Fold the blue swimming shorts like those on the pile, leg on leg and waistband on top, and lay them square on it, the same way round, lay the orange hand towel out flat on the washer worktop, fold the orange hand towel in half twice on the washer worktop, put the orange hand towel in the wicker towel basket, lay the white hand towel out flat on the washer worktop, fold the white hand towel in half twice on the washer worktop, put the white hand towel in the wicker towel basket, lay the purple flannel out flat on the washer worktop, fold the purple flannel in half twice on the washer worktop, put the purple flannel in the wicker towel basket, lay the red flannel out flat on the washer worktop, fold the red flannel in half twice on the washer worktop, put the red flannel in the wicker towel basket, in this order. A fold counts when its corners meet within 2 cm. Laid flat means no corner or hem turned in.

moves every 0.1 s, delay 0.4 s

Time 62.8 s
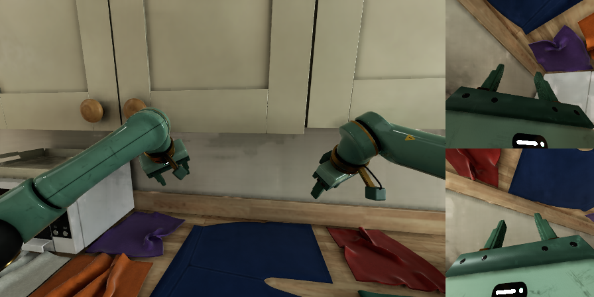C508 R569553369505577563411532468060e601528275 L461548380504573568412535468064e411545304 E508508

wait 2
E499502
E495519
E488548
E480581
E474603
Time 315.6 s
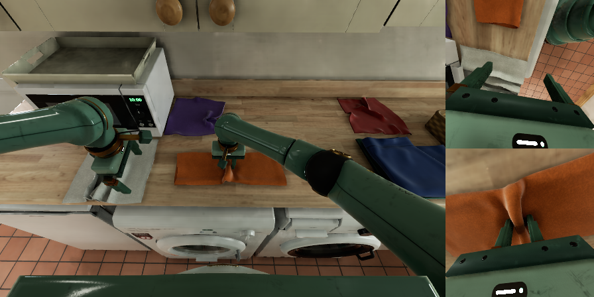C552 R502648348500600500400501500030e551577298 L433610317500599511501511401108e372544274 E500552

R501503500500500500490
R501503500500500500494
hold
R501503500500500500492
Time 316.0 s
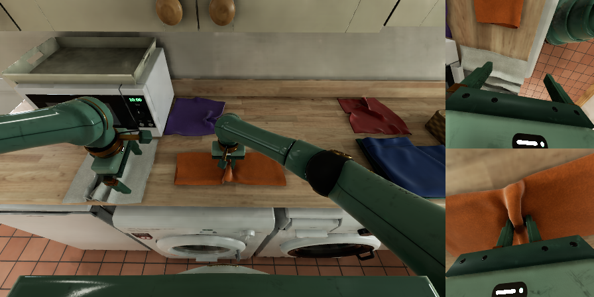C552 R501648348500600501400500500026e551577298 L433610317500599511501511401108e372544274 E500552

R501503499500500500492
R501503499500500500494
R501503500500500500494
R501503500500500500494
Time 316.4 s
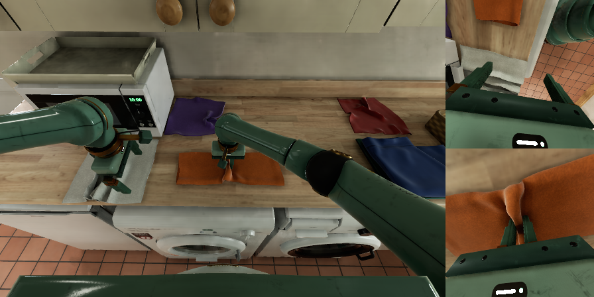C552 R501648348500600501400500500012e551577298 L433610317500599511501511401108e372544274 E500552

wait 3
R501494499
R501485499499500499500
R501475500
R500468500
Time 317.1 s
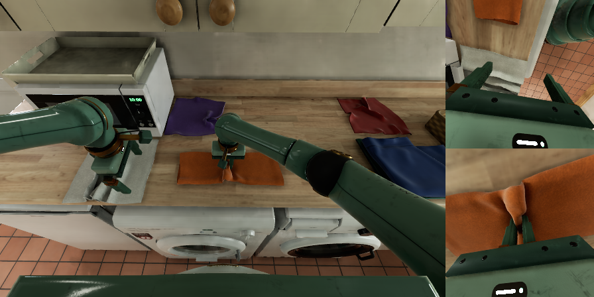C552 R501648348500600501400500499012e551577298 L433610317500599511501511401108e372544274 E500552

R500466500
R500465500
R500464500
R501463501499501500500
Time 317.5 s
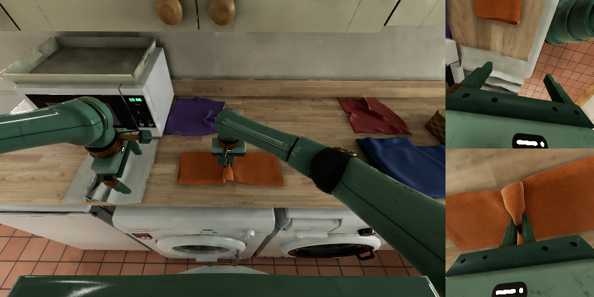C552 R502640348501600501400501499012e555574300 L433610317500599510501510401108e372544273 E500552

R501462501500502500500
R501461501
R502464502500502500500
R503467503500503500500
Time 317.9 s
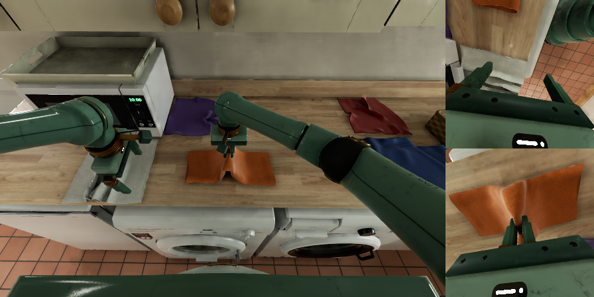C552 R502625348501600501400501500012e558568303 L433610317500599511501511401108e372544273 E500552

R503473503501505500500
R504478503503509501500
R506482504504513501500
R507483505504515502500
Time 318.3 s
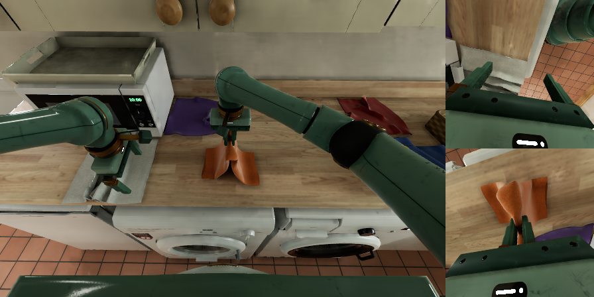C552 R502610348501600501400501503012e560561307 L433610317500599511501511401108e372544273 E500552

R508485506504516502500
R510486508504517502500
R511488508504517502500
R512488508504517502500
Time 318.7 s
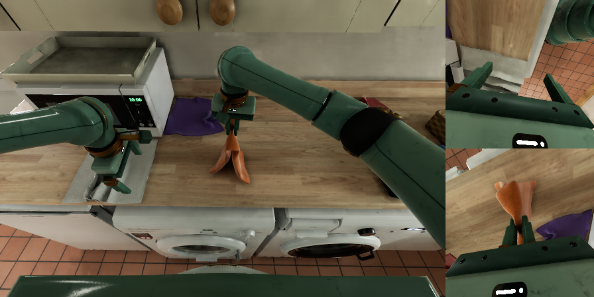C552 R504601350500600506401499517012e564556308 L433610317500599511501511401108e372544273 E500552

R513490508504516501500
R514493509505516501500
R513495510505517502500
R512496510505517503500
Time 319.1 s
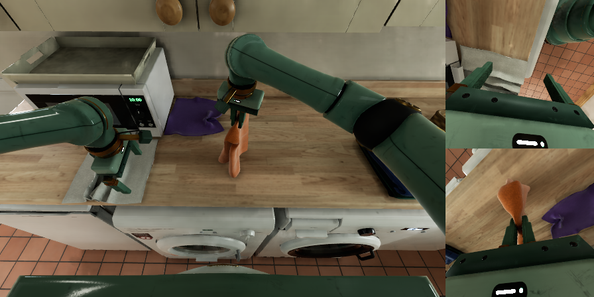C552 R509595353498599512409494540011e569552308 L433610317500599511501511401108e372544273 E500552

R512498510505516503500
R513499510505515504500
R513500511505515505500
R513499512506516506500
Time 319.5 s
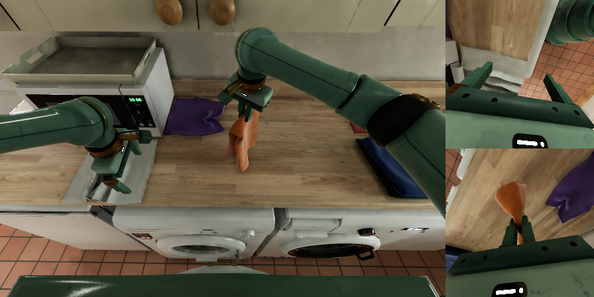C552 R514592357499598518419489558011e573551308 L433610317500599511501511401108e372544273 E500552

R513499512506516506500
R514499512506515505500
R514500513505515505500
R514500514505515506500
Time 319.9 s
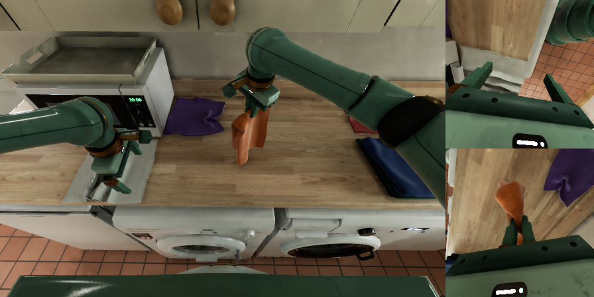C552 R520592362498597526438479575011e578552306 L433610317500599511501511401108e372544273 E500552

R515499515506516506500
R516499515506516505500
R516500515506515505500
R515500516506515505500
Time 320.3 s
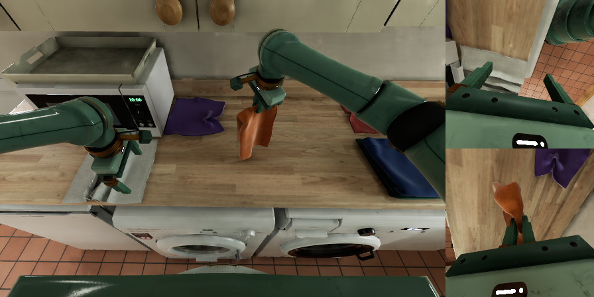C552 R525592368497594534458468585011e582553305 L433610317500599511501511401108e372544273 E500552

R514500514505514505500
R513500512504511504500
R510500509503508503500
R507499506503506502500
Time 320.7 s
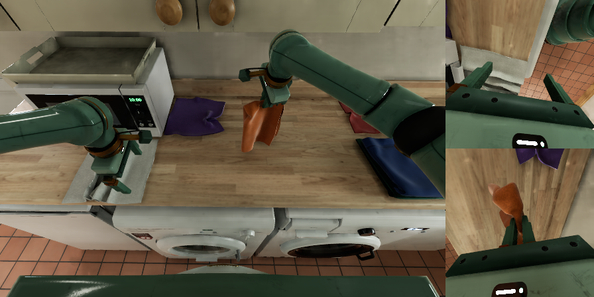C552 R532592375498591542481458589011e585554304 L433610317500599511501511401108e372544273 E500552

R503499503502504501500
hold
hold
hold
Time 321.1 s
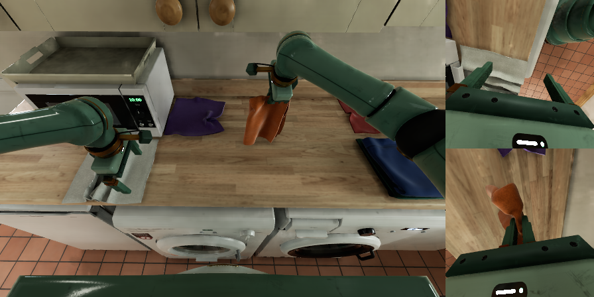C552 R537592380500588547496453588011e586555303 L433610317500599511501511401108e372544273 E500552

hold
hold
hold
hold
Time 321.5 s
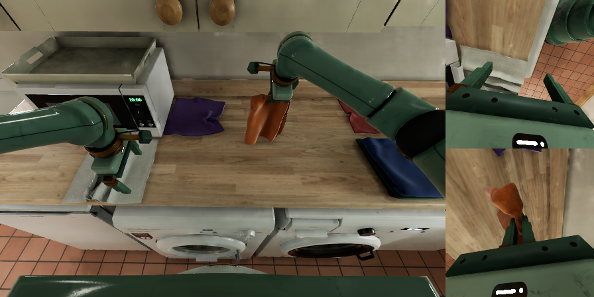C552 R537592381500588548498452588011e586555303 L433610317500599511501511401108e372544273 E500552

hold
hold
hold
hold
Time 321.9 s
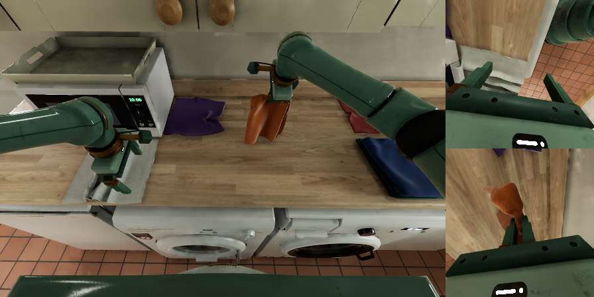C552 R537592381500588548498452588011e586555303 L433610317500599511501511401108e372544273 E500552

hold
hold
hold
hold
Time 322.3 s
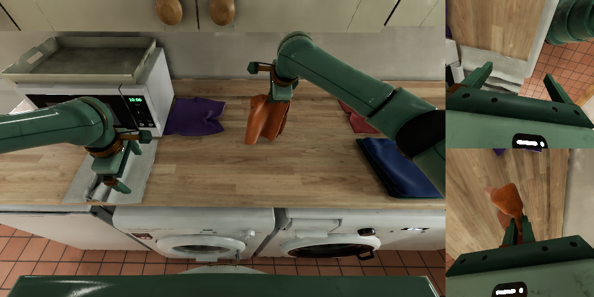C552 R537592381500588548498452588011e586555303 L433610317500599511501511401108e372544273 E500552

hold
hold
hold
hold
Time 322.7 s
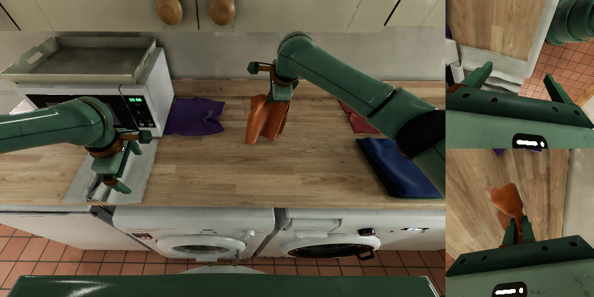C552 R537592381500588548498452588011e586555303 L433610317500599511501511401108e372544273 E500552

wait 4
R501502508502501501500
R501505516505501501500
R500508519507500500500
R499510516508500500500
R499512508508500500500
R500514500506500500500
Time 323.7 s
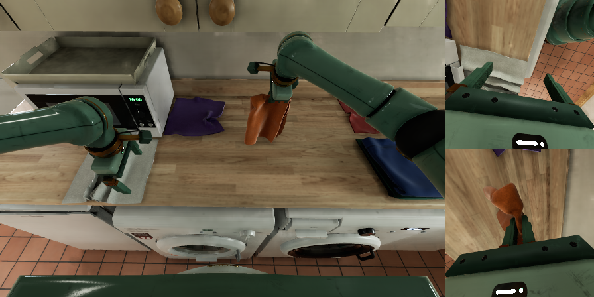C552 R537593383500587549499451587011e584556303 L433610317500599511501511401108e372544274 E500552

R501517492504500500500
R500517487503500501500
R500517485503500500500
R500516484
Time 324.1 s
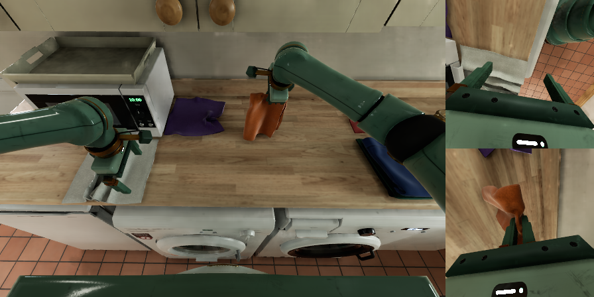C552 R537598388500582557499443582011e584560302 L433610317500599511501511401108e372544273 E500552

R500514483502500500500
R501513483503500500500
R500513483
R500513483502500500500
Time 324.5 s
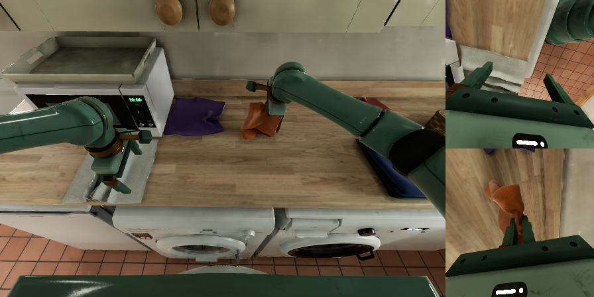C552 R537605383500580560499440580011e588565298 L433610317500599511501511401108e372544273 E500552

R500513482502500500500
R500513482503500500500
R500513483503500500500
R500514483503500500500
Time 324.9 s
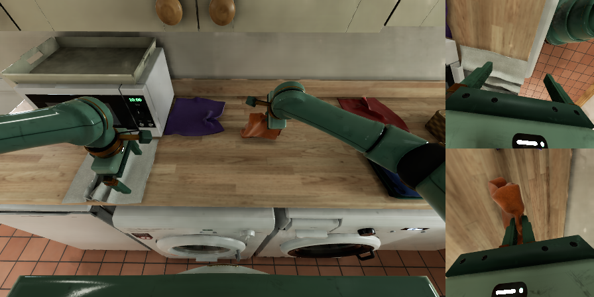C552 R537611376500578562499438578011e592569294 L433610317500599511501511401108e372544273 E500552

R500514483503500500500
R500513483504500500500
R500513483504500500500
R500514483503500500500
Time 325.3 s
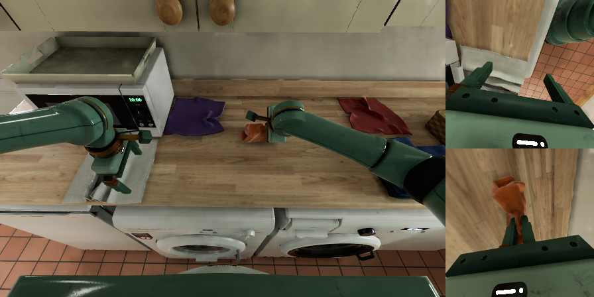C552 R537617368500576565499435576011e595573289 L433610317500599511501511401108e372544273 E500552

R500513483503500500500
R501513483504500500500
R501513483504500500500
R500513483503500500500
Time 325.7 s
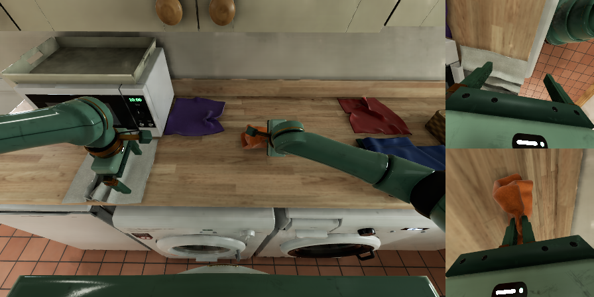C552 R537623361499573569499431573011e598577284 L433610317500599511501511401108e372544273 E500552

R499513483503500500500
R500513483504500500500
R500513482505500500500
R500513482504500499500
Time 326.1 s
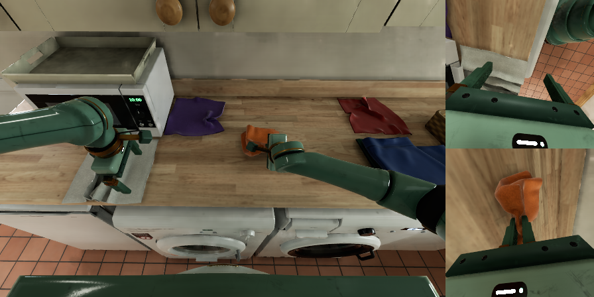C552 R538629354499570572499428570011e600581279 L433610317500599511501511401108e372544273 E500552

R500512482504500499500e503506490
R500512482504500500500
R500513482503500500500
R500512482503500500500
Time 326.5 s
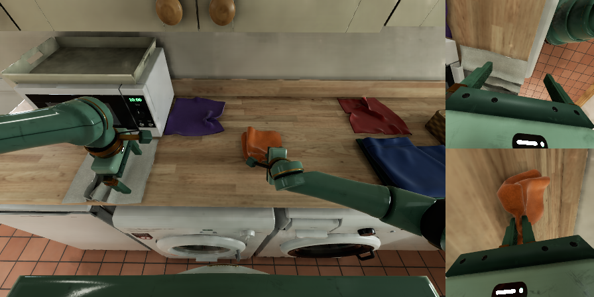C552 R538635347499566575499425566011e601585273 L433610317500599511501511401108e372544273 E500552

R500511484
R500509487
R500507490501500500500
R500505493
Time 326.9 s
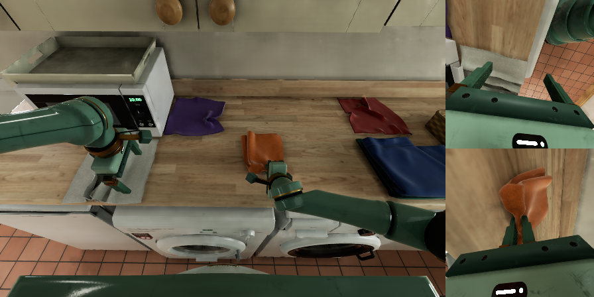C552 R538640339500562578499422562011e602588269 L433610317500599511501511401108e372544273 E500552

R500502496
R500501498
hold
hold
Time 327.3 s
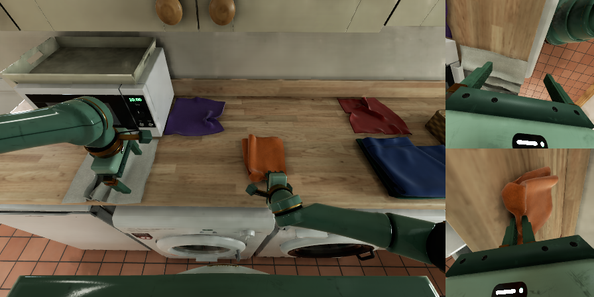C552 R538644334499561579499421561011e602590266 L433610317500599511501511401108e372544273 E500552

R500497499500500500519
R500494498500500500521
R500494495
R501495492
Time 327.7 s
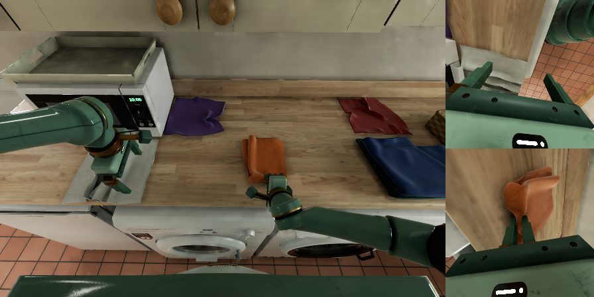C552 R538644333499561579499421561011e602590266 L433610317500599511501511401108e372544273 E500552

R501495489499500500500
R500495487498500500500
R500496487
R500495488498500500500
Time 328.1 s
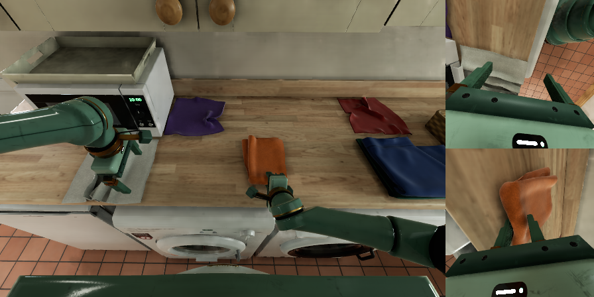C552 R538643332499561579499421561032e603590265 L433610317500599511501511401108e372544273 E500552

R500494489498500500500
R500494489498500500500
R500494491498500500500
R499494492498500500500e502497501
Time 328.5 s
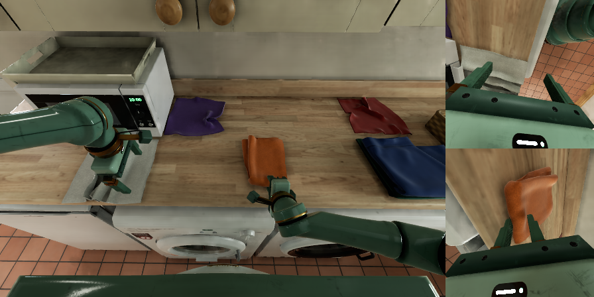C552 R538641327499563578499422563032e605589262 L433610317500599511501511401108e372544273 E500552

R500495494
R500497496499500500500
hold
hold
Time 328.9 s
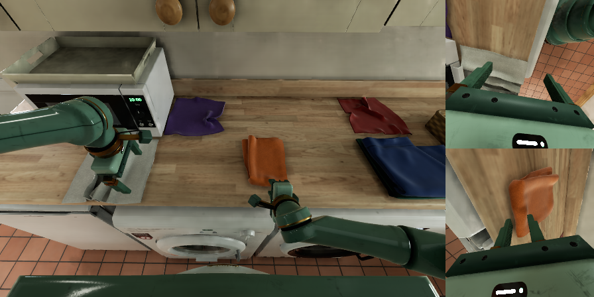C552 R538638322499565576499424565032e606589261 L433610317500599511501511401108e372544273 E500552

hold
R502492502496500500507
R504484504492500500518
R505480508488500500500
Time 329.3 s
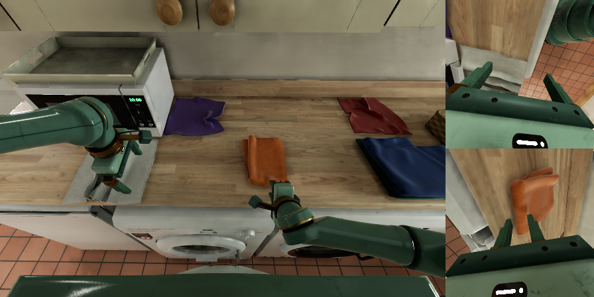C552 R538637321499566575499425566032e606588261 L433610317500599511501511401108e372544273 E500552

R506479512485501500511
R507483515484501500500
R506489517484500500510
R507496521484500500500
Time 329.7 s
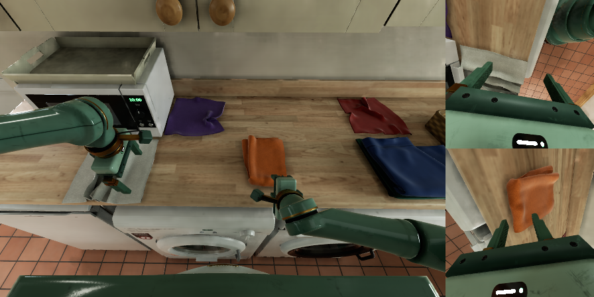C552 R539633322499572569499431572050e607587263 L433610317500599511501511401108e372544274 E500552

R508501526483500500511
R509503531483500501500
R509504534484500501511
R509505536485500500500
